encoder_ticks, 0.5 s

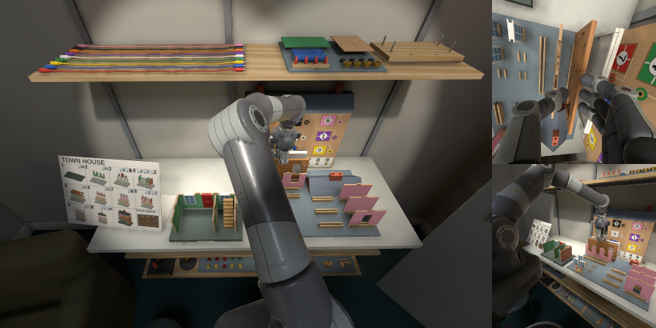R joints -11 54 -52 83 33 67 -61, 695 -234 196, 16 -3 -99, 97 -16 17, 18, tips 0 -22 175, 30 20 178, 0 19 178, -30 20 178. Torso joints 777. Base. Camera 19 133 890, 68 -21 -70, -30 -96 0
1923,2660,1458,2998,2428,2813,1351,18,0,-22,175,30,20,178,0,19,178,-30,20,178,777,0,0,2048

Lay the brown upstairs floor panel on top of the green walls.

1949,2694,1441,2950,2440,2831,1417,18,0,-21,176,30,20,178,0,20,178,-30,20,178,776,0,0,2048
